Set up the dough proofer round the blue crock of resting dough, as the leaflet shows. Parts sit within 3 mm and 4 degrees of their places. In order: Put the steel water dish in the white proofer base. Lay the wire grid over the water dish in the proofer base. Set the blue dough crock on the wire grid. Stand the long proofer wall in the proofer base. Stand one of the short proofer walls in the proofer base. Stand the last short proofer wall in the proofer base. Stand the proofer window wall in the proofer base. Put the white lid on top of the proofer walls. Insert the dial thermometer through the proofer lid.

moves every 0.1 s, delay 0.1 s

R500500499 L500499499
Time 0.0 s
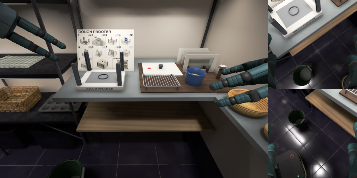C533 R556536308437562547566511574111t519434631i519566631m481566631r481434631e620560242 L439519336534568565581514443112t519566631i519434631m481434631r481566631e384539265 E519533

R500498499 L500498498
R500495499e500496500 L500495498e500495500
R500490498e500491500 L500490498e500491500
R500485498e500485500 L500485499e500485501
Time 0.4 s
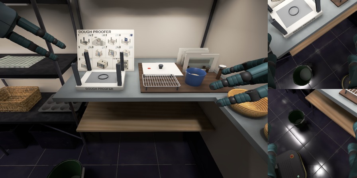C533 R556535308437562547566511574111t519434631i519566631m481566631r481434631e619560242 L439519336534568565581514443112t519566631i519434631m481434631r481566631e384538265 E519533

R500480498e500480500 L501480499e500480501
R501474499e500475500 L501474499e500474500
R501470499e499471501 L501469498e501469498
R501468499e499471503 L500468498e501466496
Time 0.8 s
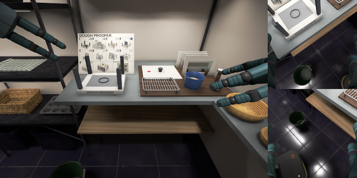C533 R556535308437562547566511574111t519434631i519566631m481566631r481434631e619559242 L439518336534568565581513443112t519566631i519434631m481434631r481566631e384538265 E519533

R500469498e499472502 L500469498e501467496
R500471498e499473502 L500471499e500470498
R500472498e500473500 L500472499e500473500
R500473499e500473500 L500473499e500473500
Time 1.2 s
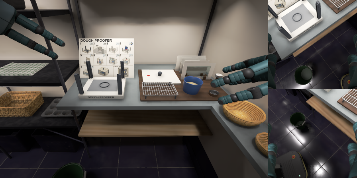C533 R556534308437562547566511574111t519434631i519566631m481566631r481434631e619560243 L439517336534568565581514443112t519566631i519434631m481434631r481566631e384537264 E519533

R500472499e500473500 L501472499e500472500
R501472499e500473500 L501471498e500471500
R501471498e500472500 L501471498e500471500
R501472498e500473500 L500472498e500473501
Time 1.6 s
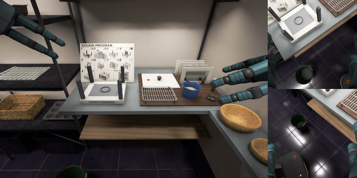C533 R556534308437562547566511574111t519434631i519566631m481566631r481434631e619560243 L439517336534568565581514443112t519566631i519434631m481434631r481566631e384537264 E519533

R500472498e500473500 L500472499e500473500
R500473499e500474500 L500473499e500473500
R500472499e500473500 L500472499e500472500
R500472499e500472500 L500471498e500472500
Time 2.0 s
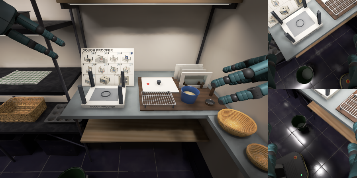C533 R556534308437562547566511574111t519434631i519566631m481566631r481434631e619560243 L439517336534568565581513443112t519566631i519434631m481434631r481566631e384537264 E519533

R500473498e500473500 L500472498e500473501
R500473498e500473500 L501473498e500473501
R501471498e500472500 L501471498e500471500
R501471499e500472500 L501471498e500471500
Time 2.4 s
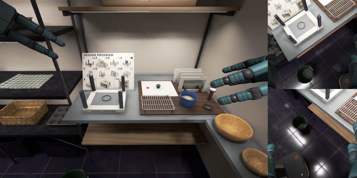C533 R556534308437562547566511574111t519434631i519566631m481566631r481434631e619560243 L439517336534568565581513443112t519566631i519434631m481434631r481566631e384538264 E519533

R501471499e500471500 L500471498e500471500
R500470499e500471500 L500470498e500471500
R500471498e500472500 L500471499e500472500
R500472498e500473500 L500472499e500472500
